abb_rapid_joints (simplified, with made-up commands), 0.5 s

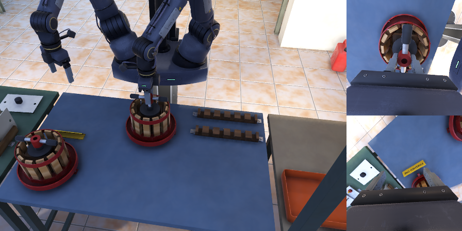R joints -12 4 -35 112 -19 58 21, 342 -372 248, 0 0 -100, 56 83 0, 100. L joints -43 41 -12 101 -12 51 127, 402 -16 191, 0 1 -100, -99 10 0, 34. Torso joints 570. Base. Camera 1242 119 931, -71 -3 -70, -5 100 0
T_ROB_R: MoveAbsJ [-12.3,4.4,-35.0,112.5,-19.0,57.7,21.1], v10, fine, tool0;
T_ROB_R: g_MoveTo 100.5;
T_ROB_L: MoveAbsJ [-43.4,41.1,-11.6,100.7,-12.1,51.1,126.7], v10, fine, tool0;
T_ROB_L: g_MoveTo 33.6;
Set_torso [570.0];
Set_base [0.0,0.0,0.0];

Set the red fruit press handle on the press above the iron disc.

T_ROB_R: MoveAbsJ [-12.3,4.5,-35.1,112.4,-19.0,57.7,21.1], v10, fine, tool0;
T_ROB_L: MoveAbsJ [-42.0,41.9,-10.0,101.1,-13.7,50.1,120.9], v20, fine, tool0;
T_ROB_L: g_MoveTo 0.3;
Set_base [0.0,0.1,0.0];
